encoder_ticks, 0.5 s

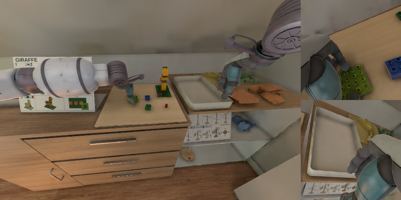R joints 152 58 -98 125 73 -85 77, 677 -210 1030, 1 0 -100, 98 -18 1, 45, tips 22 25 153, 29 90 155, 6 91 154. L joints 129 58 -94 118 54 -80 93, 757 239 866, 5 -12 -99, -90 -44 1, 33, tips 23 -21 138, 24 -94 139, 9 -54 93. Torso joints 282. Base. Camera 263 18 1246, 79 16 -59, 20 -98 0
3777,2713,937,3474,2880,1077,2926,45,22,25,153,29,90,155,6,91,154,3512,2710,980,3395,2659,1138,3106,33,23,-21,138,24,-94,139,9,-54,93,282,0,0,2048

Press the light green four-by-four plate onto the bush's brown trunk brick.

3777,2713,937,3474,2880,1077,2926,45,22,25,153,29,90,155,6,91,154,3512,2710,980,3395,2659,1138,3106,18,23,-28,137,24,-89,138,9,-53,89,282,0,0,2048
